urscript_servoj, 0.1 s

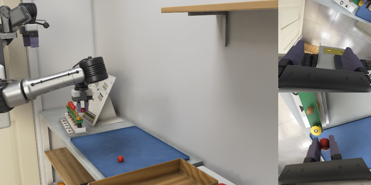R joints 107 32 -108 114 99 -77 5, 456 -100 142, 0 0 -100, 96 -27 0, 24. L joints 132 38 -78 112 138 -109 86, 309 140 468, 0 0 -100, 0 -100 0, 94. Torso joints 291. Base. Camera -292 -1592 596, 58 78 -22, 80 -60 -3
servoj([1.8593, 0.5534, -1.8765, 1.9844, 1.7357, -1.3385, 0.0794]) # right
rq_move(191) # right
servoj([2.3072, 0.6584, -1.3586, 1.9535, 2.4038, -1.8961, 1.5065]) # left
rq_move(0) # left
set_torso([0.291])
set_base([0.000, 0.000, 0.0000])

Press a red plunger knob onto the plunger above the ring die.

servoj([1.8514, 0.4112, -1.8431, 1.8913, 1.7659, -1.3416, 0.1276]) # right
rq_move(254) # right
servoj([2.3059, 0.6597, -1.3587, 1.9568, 2.4029, -1.8937, 1.5072]) # left
set_torso([0.292])
